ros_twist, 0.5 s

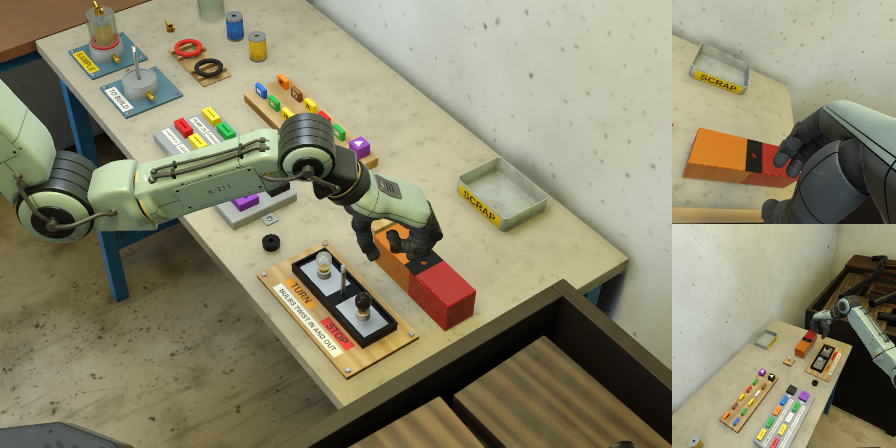R 600 -349 131, 1 0 -100, 88 -48 0, 37, tips 20 28 148, 31 85 150, 8 85 149, -13 48 79. Base. Camera -86 -1099 1182, 44 56 -70, 79 -61 0

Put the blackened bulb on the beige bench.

twist: {linear: {x: -0.089, y: 0.000, z: -0.018}, angular: {x: -0.01, y: 0.00, z: -0.71}}
gripper: {position: 0.040}
thumb: {thumb_x: -0.002, thumb_y: -0.018, thumb_z: 0.004}
index: {index_x: 0.000, index_y: 0.008, index_z: 0.002}
middle: {middle_x: 0.000, middle_y: 0.008, middle_z: 0.003}
ring: {ring_x: 0.000, ring_y: 0.000, ring_z: 0.005}
cmd_vel: {linear: {x: 0.000, y: 0.000}, angular: {z: 0.000}}
